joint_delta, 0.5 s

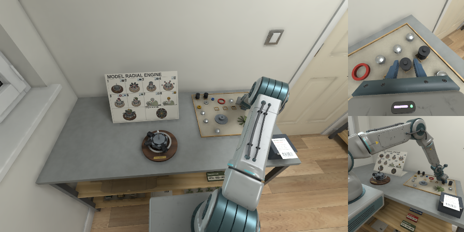R joints 33 64 3 76 16 -5 -18, 722 -393 40, 61 -36 -71, -51 -86 -1, 40. Torso joints 518. Base. Head -5 48. Camera 2 143 767, 67 -6 -74, -9 -100 0

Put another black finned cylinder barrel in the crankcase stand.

R498487496507502507502460 B500500500
